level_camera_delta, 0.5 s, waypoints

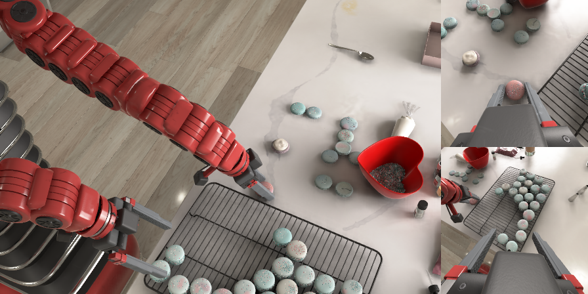R -131 832 461, 59 81 8, -5 13 -99, 80. L 69 973 692, 47 87 17, 33 0 -94, 44. Camera 988, -2 77 64, 100 3 0

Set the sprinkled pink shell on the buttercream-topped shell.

R500500500500500500500 L500500500500500500496
